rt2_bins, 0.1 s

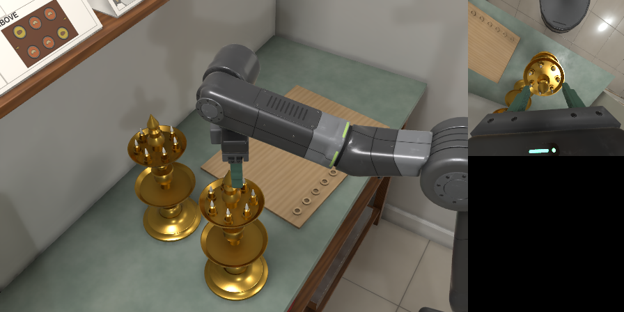R 591 -73 1194, 0 0 -100, -32 95 0, 66. Base. Camera 346 550 1912, 26 -65 -72, -94 -34 -4

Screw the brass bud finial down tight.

0 114 130 129 128 128 135 59 128 128 128
